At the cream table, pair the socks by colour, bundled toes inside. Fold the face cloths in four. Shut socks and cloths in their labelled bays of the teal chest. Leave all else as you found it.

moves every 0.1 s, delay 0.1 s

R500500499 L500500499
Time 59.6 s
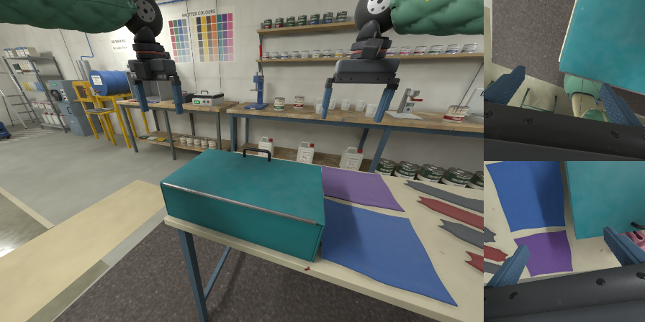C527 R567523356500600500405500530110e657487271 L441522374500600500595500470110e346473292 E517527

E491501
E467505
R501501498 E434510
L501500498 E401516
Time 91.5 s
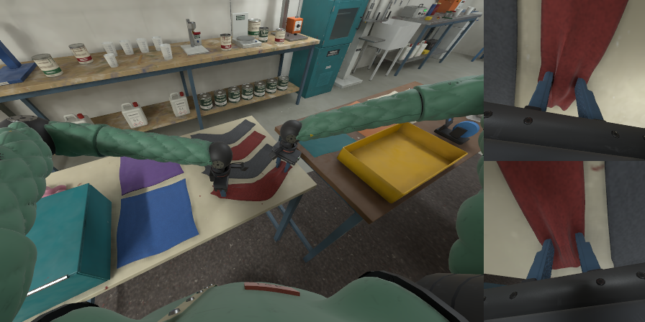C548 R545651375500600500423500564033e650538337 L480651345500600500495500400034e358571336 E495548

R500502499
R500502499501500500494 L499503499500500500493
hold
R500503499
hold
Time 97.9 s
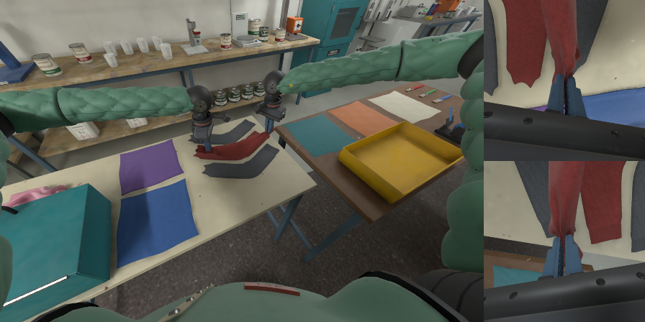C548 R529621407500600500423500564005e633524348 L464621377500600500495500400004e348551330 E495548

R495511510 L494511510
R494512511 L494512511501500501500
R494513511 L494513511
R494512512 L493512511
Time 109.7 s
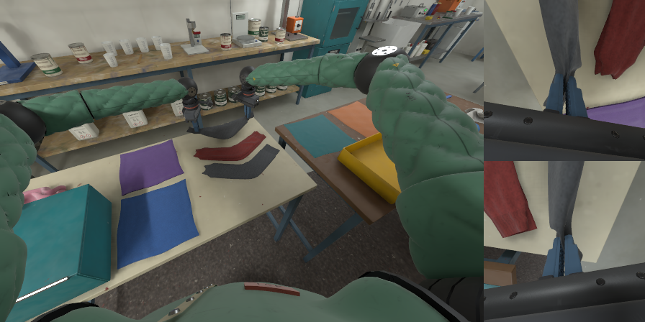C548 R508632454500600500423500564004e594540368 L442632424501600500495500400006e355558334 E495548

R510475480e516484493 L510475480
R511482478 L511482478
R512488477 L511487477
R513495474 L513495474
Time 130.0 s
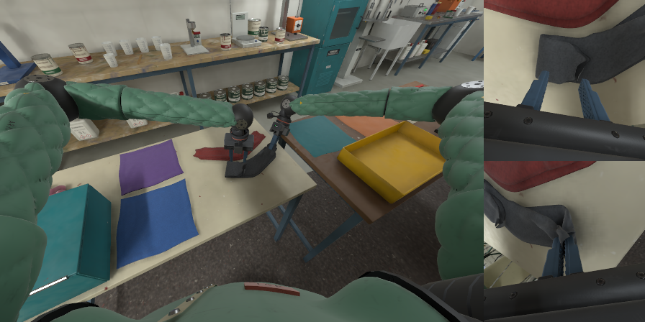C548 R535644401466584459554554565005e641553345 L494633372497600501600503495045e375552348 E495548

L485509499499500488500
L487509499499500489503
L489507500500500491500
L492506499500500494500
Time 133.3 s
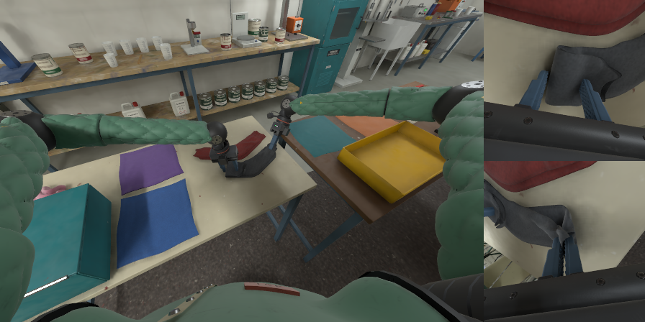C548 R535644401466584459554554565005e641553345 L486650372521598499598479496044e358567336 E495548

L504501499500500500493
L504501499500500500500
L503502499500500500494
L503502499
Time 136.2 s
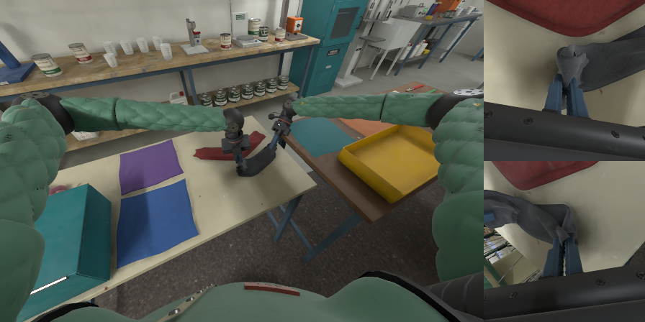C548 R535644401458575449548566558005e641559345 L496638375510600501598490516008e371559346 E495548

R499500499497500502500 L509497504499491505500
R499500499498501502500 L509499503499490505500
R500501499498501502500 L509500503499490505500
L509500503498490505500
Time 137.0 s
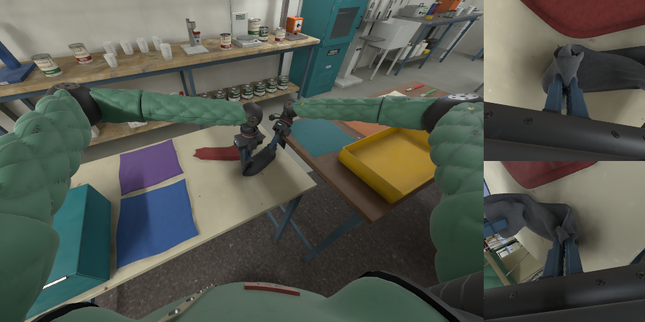C548 R534644401455570444544572554005e640561345 L505637379496600497590505544008e387557353 E495548

R499500499499500502500 L509501502498490505500e521497508
R499500499499500502500 L510501503498490504500
L510501503498490504500
R499499499 L509503504498490504500
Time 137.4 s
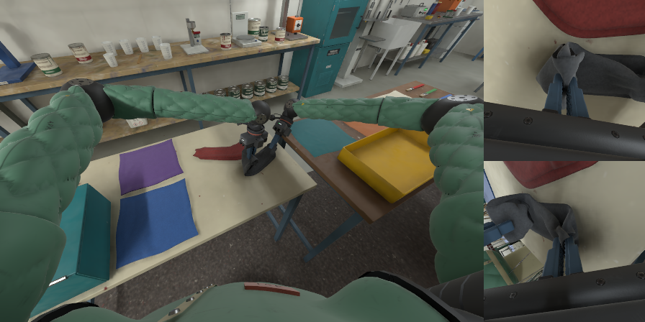C548 R534643401453568443543574552005e640562345 L509636380490599492582513556008e394556356 E495548

L510505504497490504500
L511507503497490503500
L510509503497491503500
L509510503497491503500
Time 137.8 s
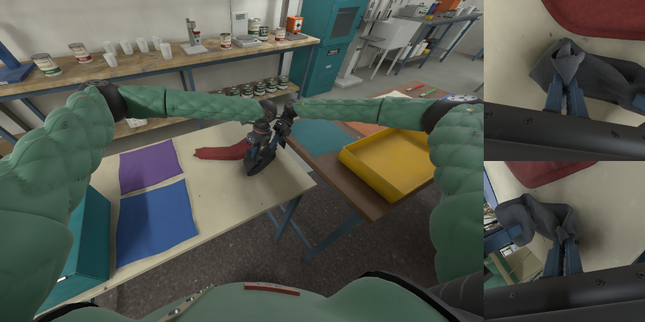C548 R534643401453567443543574552005e640562345 L513638382486598486572520567008e402558359 E495548

L508509503498492502500
L507506502499494502500
L504504501499496501500
L501503500
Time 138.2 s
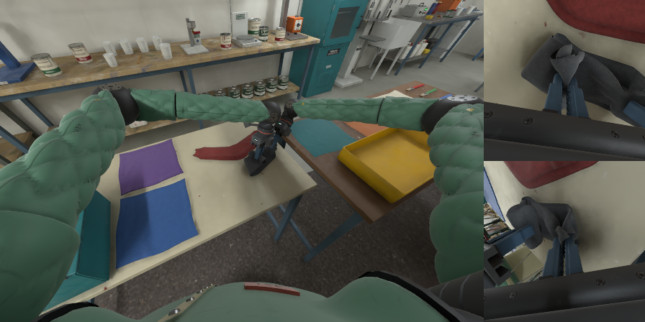C548 R534643401453567443543574552005e640562345 L517642384484597481563525573008e408561360 E495548

L500501499500499500500
hold
L500500499
hold
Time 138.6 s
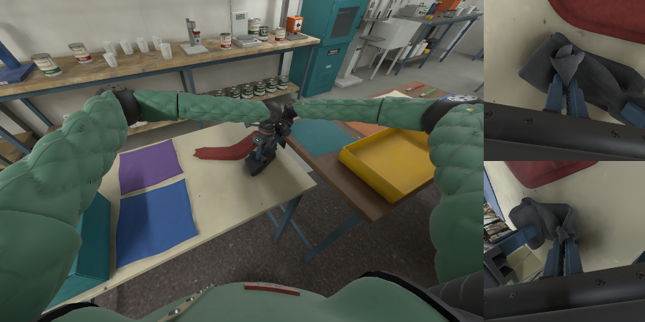C548 R534643401453567443543574552005e640562345 L518642384484597480562526575008e409562360 E495548

hold
hold
L499502499500500500509
L499504499499500500519
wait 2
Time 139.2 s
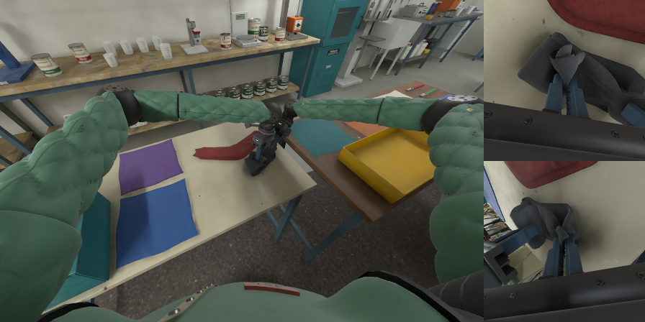C548 R534643401453567443543574552005e640562345 L518643384484597480562526574016e409562360 E495548

hold
hold
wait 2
L500499501502500499500
L502497503504500498500
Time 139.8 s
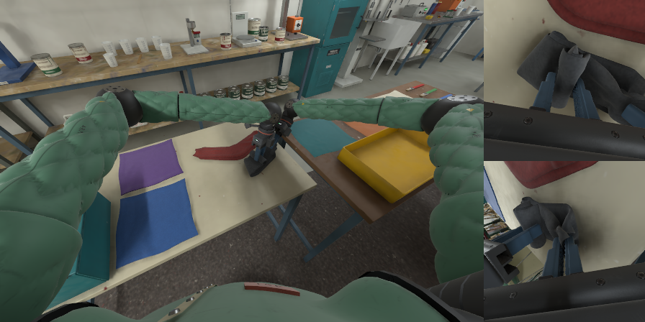C548 R534643401453567443543574552005e640562345 L518643384484597480562526574027e409562360 E495548

L504494505505500496500
L505491506506500495500e498494500
L504487505507501494500
L503483503508502494504
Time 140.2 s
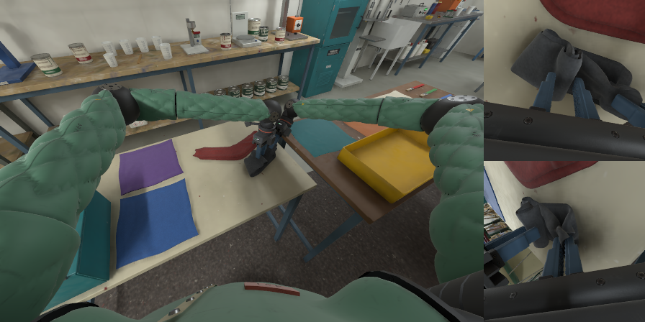C548 R534644401453567443543574552005e640562345 L520641386489599487563517576027e408561360 E495548

L500479499507503495500
L498474496505504495506
L495474494504505496500
L493479493504506496503e484489496
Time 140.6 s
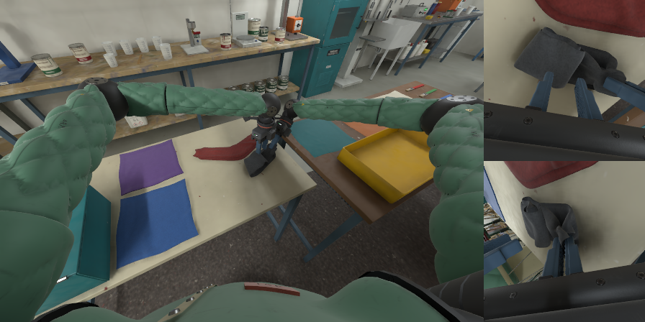C548 R534644401453567443543574552005e640562345 L520631386497600497568505574033e402556359 E495548

L490487494503508497500e485490496
L485494497502509499500
L478498500500511500500
L471498504500512500504
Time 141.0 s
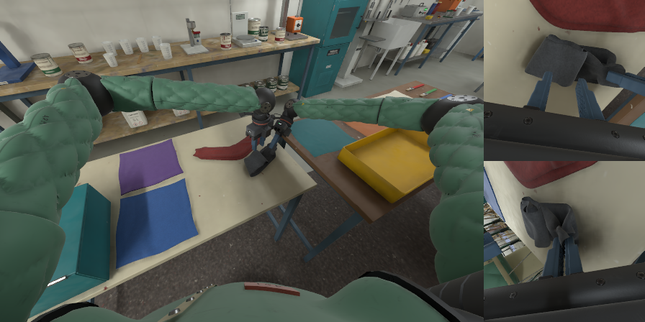C548 R534643401453567443543574552005e640562345 L515626385499600501576500565036e395551357 E495548

L464499507500512500500
L460499509500512500500
L458499511500511500500e468498486
L457500512500511500505e470495486
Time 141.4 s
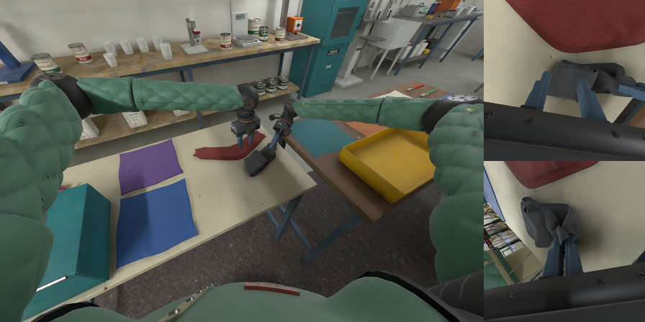C548 R534643401453567443543574552005e640562345 L500625388500600501586500550040e383551352 E495548

L458500511500512500500
L460500509500512500500
L462500508500512500500
L466503507500511499500
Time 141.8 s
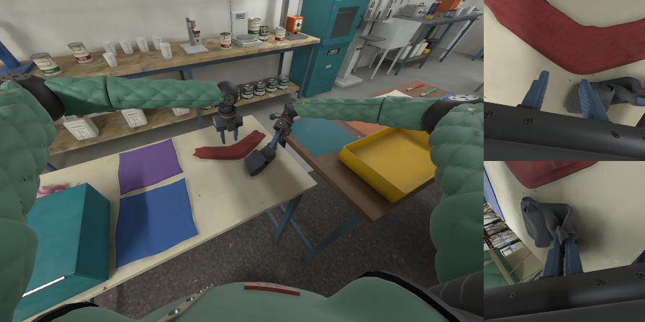C548 R535642401453567443543574552005e641562345 L483624393500600501594499535045e370549345 E495548

L466506507500511498500e477502485
L467508507500510498503
L467510506500510499500
L466513506500511499504
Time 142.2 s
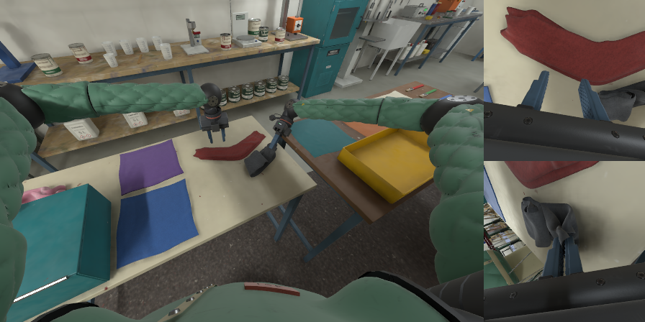C548 R535644401453567443543574552005e640562345 L469628397503600500598497519045e359551339 E495548

L466513507501511498500
L468515506501510498500
L471515505500509498500e486506488
L475513504500508499500
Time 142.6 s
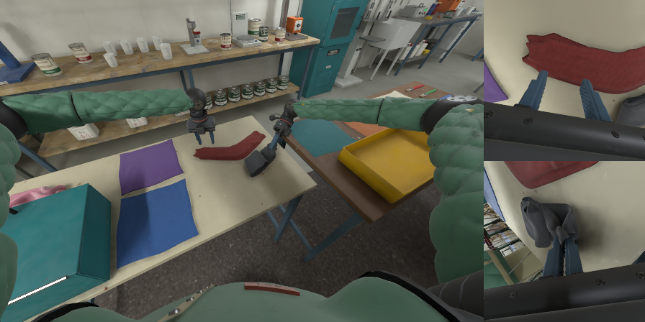C548 R535644401453567443543574552005e641562345 L456633400505600500600495504049e350554332 E495548

L481510503501507499500
L487508502501505499500
L493504501
hold
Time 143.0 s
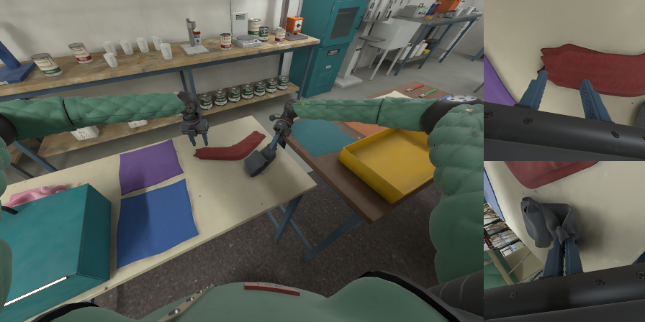C548 R535644401453567443543574552005e641562345 L449637401507600500600493495049e346556328 E495548

hold
R499499499501500499500
R499498499503501497500
R498496499505501495500
R497494498506501494500
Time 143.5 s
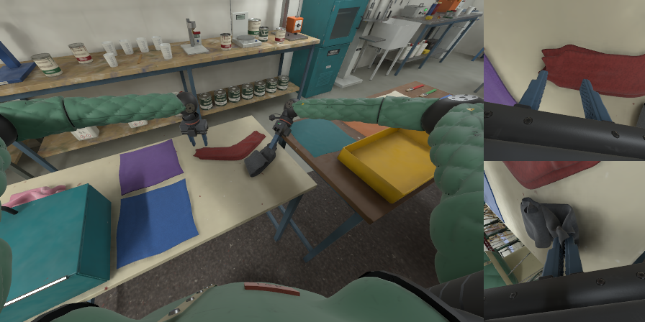C548 R535643401454569445545572553005e641561345 L448637401507600500600493495049e346556327 E495548

R496493497508501493500
R496493498510502492500
R496493497510502491500
R496493497510501491500
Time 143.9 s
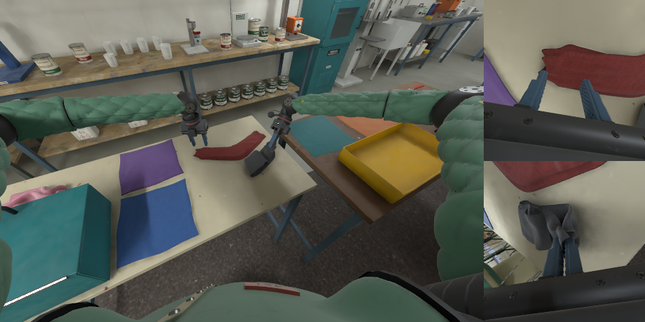C548 R533641401460579454552561560005e642555344 L448637401507600500600493495049e346556328 E495548

R495494497510501491500
R494494496510502491500
R494494495509503491500
R495495494509503491500e494480504
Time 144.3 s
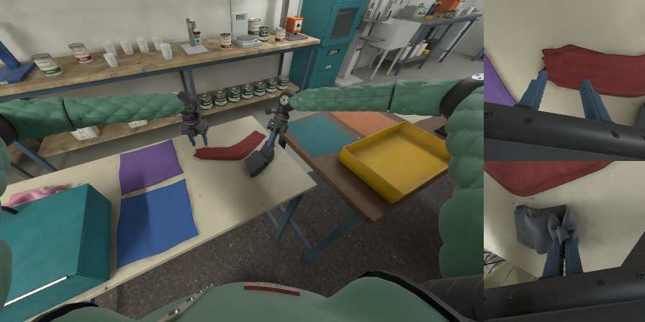C548 R531638400471590467561544566005e642547345 L448637402507600500600493495049e346556328 E495548

R495494494509502491500
R494494493509502491500
R494495493510503491500
R494496493510503491500
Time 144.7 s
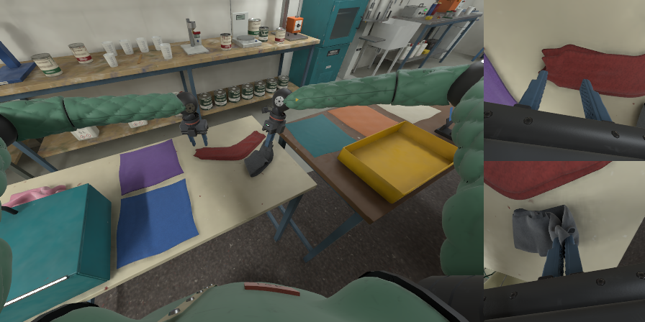C548 R529635397482596480568527568005e640539346 L448637402507600500600493495049e346556328 E495548

R494497492509502490500
R494499492509502490500
R494500493509503490500
R493501492509503490500
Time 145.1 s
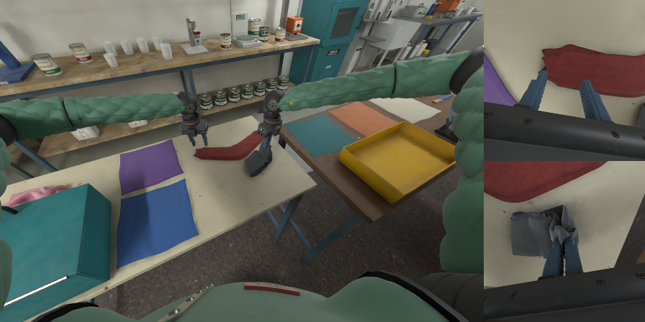C548 R527634395495600494573508568005e636532348 L448637402507600500600493495049e346556328 E495548

R493501493509503490500
R493502493509503490500e475486513
R494502493508503490500
R494501493508503490500
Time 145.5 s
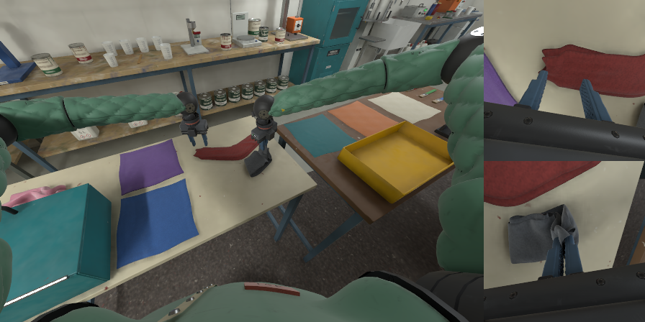C548 R524635392509599507576489564005e627527353 L448637402507600500600493495049e346556328 E495548

R494502492508503489500
R494502492509502489500
R494503493509502490500
R494504493508502490500
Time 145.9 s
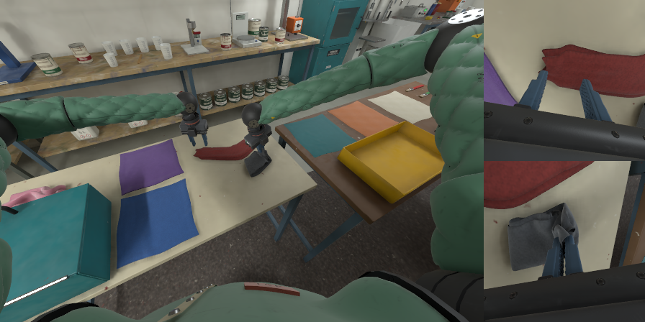C548 R521635389524595518575470559005e616522358 L449637402507600500600493495049e346556328 E495548

R494505493508502489500
R494505493508502489500
R495506494507502490500e465498512
R496506495506502492500e468500510
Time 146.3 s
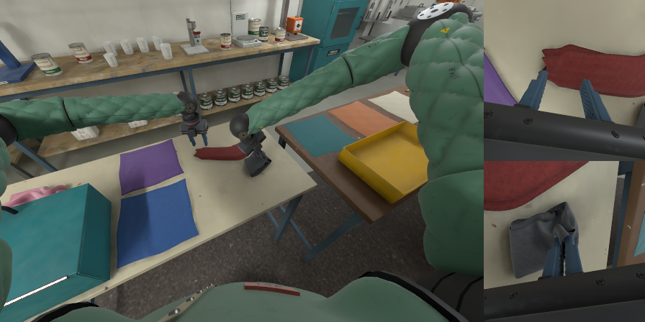C548 R519637387539588528571452552005e603521363 L449637402507600500600493495049e346556328 E495548

R497504496505502494500
R499503496503501496500
R500502498502500498500
R501501499501500499500
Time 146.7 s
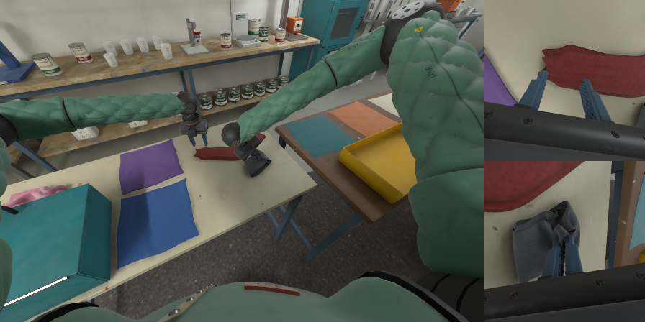C548 R517639385547582533567442547005e593521366 L449638401507600500600493495049e346556328 E495548

hold
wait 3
R502501499
hold
hold
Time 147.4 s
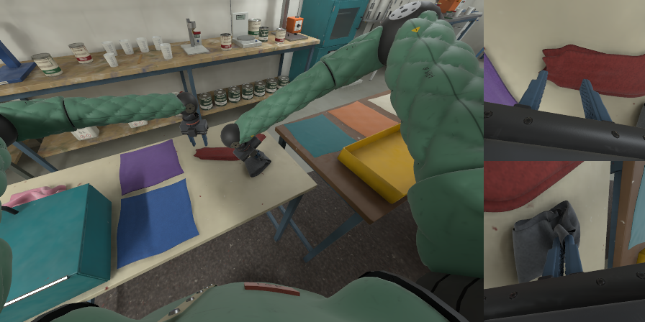C548 R517639385548581533566442547005e593521366 L449638402507600500600493495049e346556328 E495548

hold
R498503497
R496505495501500500510
R497504496501500500509
hold
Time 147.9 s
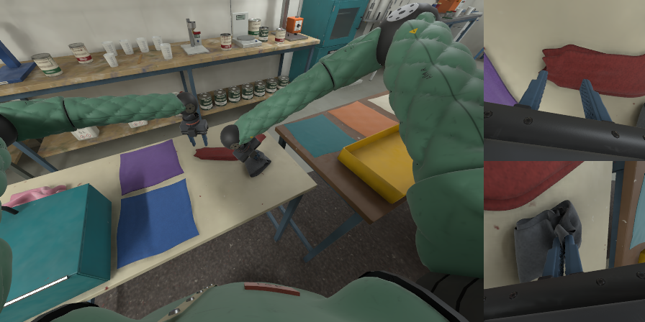C548 R516640384548581534566441546005e592522367 L449638402507600500600493495049e346556328 E495548

hold
R500500499500500500512
hold
hold
R501501499
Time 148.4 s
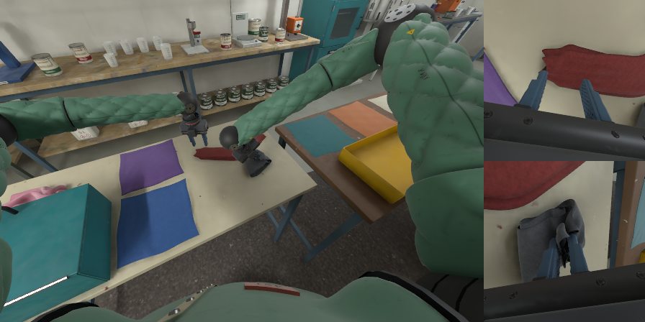C548 R516640384548581534566441546019e591522367 L449638402507600500600493495049e346556328 E495548

hold
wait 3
R498500497
R495500495499500501500
R492500492498500502500
